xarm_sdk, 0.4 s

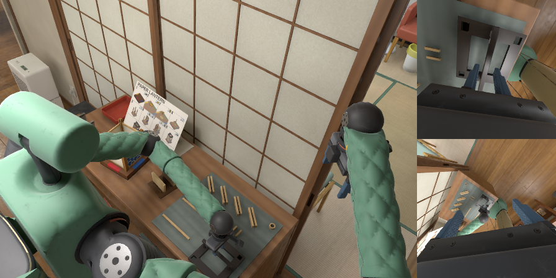R 618 -481 680, 0 0 -100, -67 -75 0, 110. L 468 -227 101, -1 0 -100, -100 0 1, 32. Camera -52 -600 1392, 53 46 -71, 69 -73 4
right.set_servo_cartesian([618.2, -481.5, 680.1, -179.9, 0.3, -41.7])
right.set_gripper_position(850)
left.set_servo_cartesian([468.0, -226.7, 100.5, 179.5, 0.2, -89.7])
left.set_gripper_position(246)

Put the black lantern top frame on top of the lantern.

right.set_servo_cartesian([618.1, -481.5, 680.0, -179.9, 0.3, -41.7])
left.set_servo_cartesian([468.0, -226.5, 73.9, 180.1, 0.1, -90.2])
